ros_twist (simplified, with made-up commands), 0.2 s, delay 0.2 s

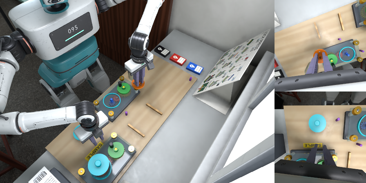R 475 -206 62, 0 0 -100, 7 100 0, 26. L 423 120 128, 0 0 -100, -11 -99 0, 19. Base. Camera 820 -324 909, -38 42 -82, 73 68 0

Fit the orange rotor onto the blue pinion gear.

right_twist: {linear: {x: 0.000, y: 0.000, z: 0.000}, angular: {x: 0.00, y: 0.00, z: 0.00}}
right_gripper: {position: 0.026}
left_twist: {linear: {x: -0.074, y: -0.219, z: -0.002}, angular: {x: -0.03, y: 0.00, z: 1.16}}
left_gripper: {position: 0.000}
cmd_vel: {linear: {x: 0.000, y: 0.000}, angular: {z: 0.00}}
